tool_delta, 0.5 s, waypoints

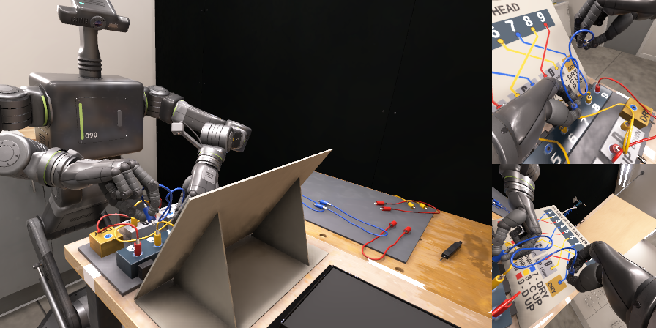R -152 255 465, 65 74 -15, 76 -64 13, 6, tips 15 35 124, 25 55 126, 7 57 125, -10 43 56, -22 42 51. L -126 341 595, -47 87 -16, -33 0 94, 5, tips 16 -38 124, 23 -57 125, 6 -59 125, -10 -43 56, -22 -42 51. Base. Camera 1292, 3 32 95, 100 -8 0

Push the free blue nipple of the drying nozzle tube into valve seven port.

R500500500500500500494t502514495i498492497m500494497r500500500l500500500 L499501505510495500495t500488496i499505498m500506497r500500500l500500500 B500500500
